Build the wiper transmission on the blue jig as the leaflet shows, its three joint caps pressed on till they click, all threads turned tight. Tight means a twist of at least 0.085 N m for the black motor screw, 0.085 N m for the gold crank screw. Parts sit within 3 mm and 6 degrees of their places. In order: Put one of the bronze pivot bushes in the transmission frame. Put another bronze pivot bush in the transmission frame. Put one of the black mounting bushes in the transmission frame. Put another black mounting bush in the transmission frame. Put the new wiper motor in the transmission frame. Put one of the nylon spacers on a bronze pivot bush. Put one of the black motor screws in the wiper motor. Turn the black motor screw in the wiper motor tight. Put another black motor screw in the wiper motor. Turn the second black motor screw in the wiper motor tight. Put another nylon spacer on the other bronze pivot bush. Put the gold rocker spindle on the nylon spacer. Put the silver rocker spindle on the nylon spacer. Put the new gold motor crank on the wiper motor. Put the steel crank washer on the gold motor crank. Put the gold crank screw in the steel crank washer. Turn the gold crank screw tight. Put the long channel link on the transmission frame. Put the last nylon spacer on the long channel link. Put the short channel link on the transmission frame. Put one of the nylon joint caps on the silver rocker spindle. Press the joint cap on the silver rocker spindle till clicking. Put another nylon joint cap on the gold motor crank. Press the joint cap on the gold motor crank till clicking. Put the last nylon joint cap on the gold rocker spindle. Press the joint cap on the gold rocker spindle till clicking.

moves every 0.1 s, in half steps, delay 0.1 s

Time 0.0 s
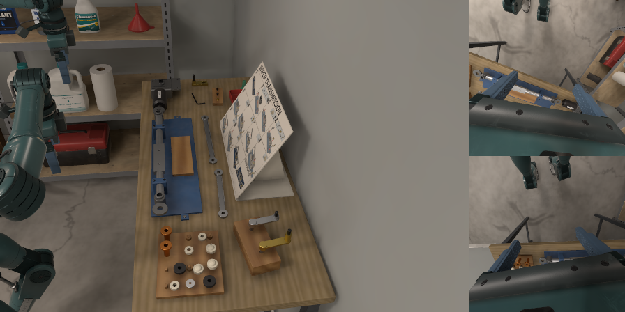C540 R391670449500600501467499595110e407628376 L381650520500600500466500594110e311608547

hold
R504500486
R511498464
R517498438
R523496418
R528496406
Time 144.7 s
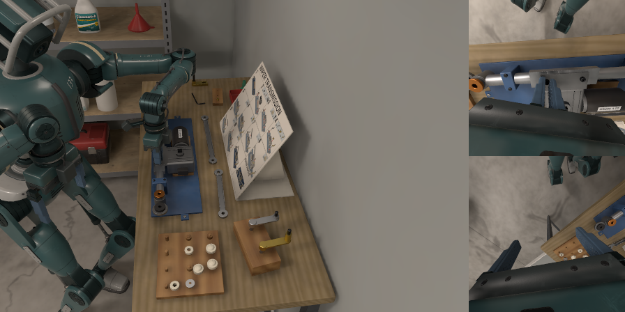C540 R410668408500600500537500593110e355642366 L448713494500600500524500597009e462662568

L500500500500614500500e500498500
L500500500500614500500
L502500501500614500500
L502500501500614500500e500496504
L502500501500614500500
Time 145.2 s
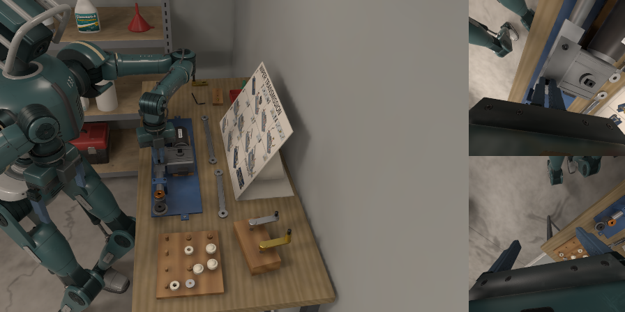C540 R410668408500600500537500593110e355642366 L448713494500600500597500525009e462662568

L502500501500614500500
L502500501500614500500
L502500501500612500500
L502500501501612498500e501494498
L502500501501614498500
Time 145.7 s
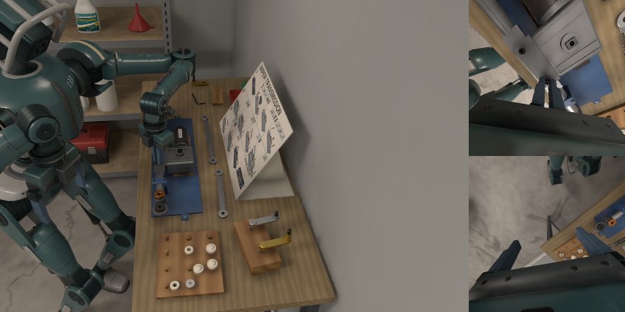C540 R410668408500600500537500593110e354642366 L448713494499600499569500428009e462662568

L502500501500614500500
L502500501500614500500
L502500501500614500500e500494500
L503500499500614500500
L503500499500614500500
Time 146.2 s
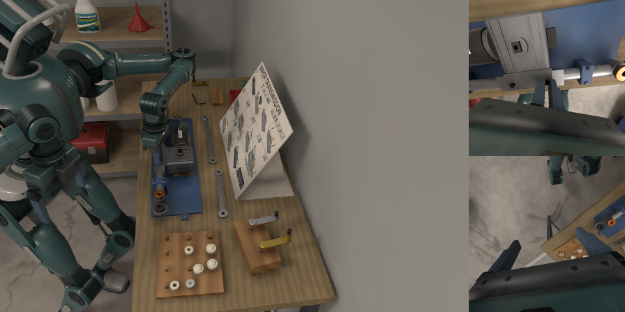C540 R410668408500600500537500593110e355642366 L448713494499600500470500405009e462662568

L503500499498614499500
L503500499498614499500e500496504
L503500499500610500500
L503500499500590500500
L503500499500564500500
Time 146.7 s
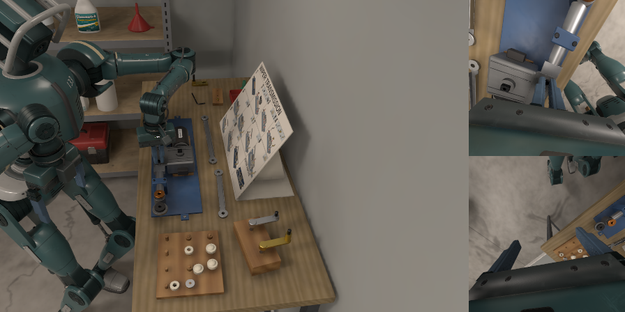C540 R410668408500600500537500593110e355642366 L448713495499600500403499477009e462661568

L501500498498534499500
hold
L501500498500502500500
hold
hold
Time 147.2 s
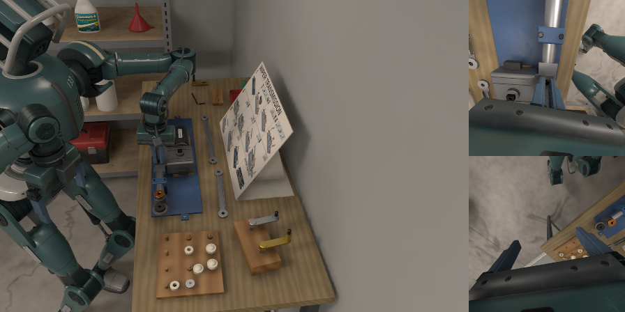C540 R410668408500600500537500593110e355642366 L448713495499600500400499499009e462661568

L501500498498500499510
L501500498498498499508
L500500500500498500500
hold
L500500500500492500500
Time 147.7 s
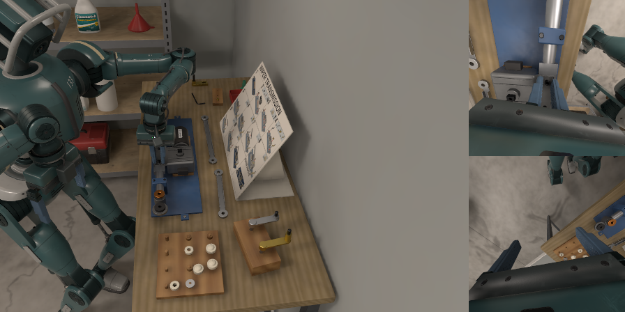C540 R410668408500600500537500593110e355642366 L448713494500600500400500499017e462661568

L500500500500454500500
L500500500500412500500e501496503
L500500500500390500500
L500500500500386500500
L500500500500386500500
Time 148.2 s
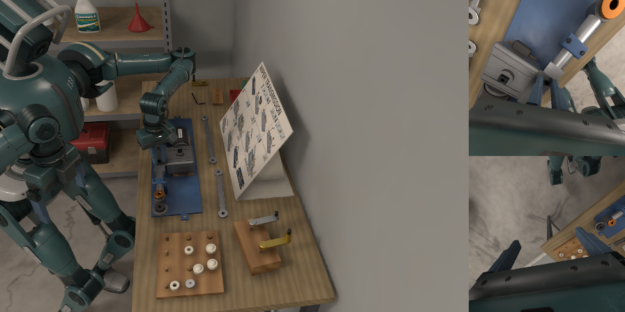C540 R410668408500600500537500593110e355642366 L448713494500600500422499438017e462661568

L500500500500386500500
L500500500500386500500e500496500
L500500500500386500500
L500500500500386500500
L499500502500386500500
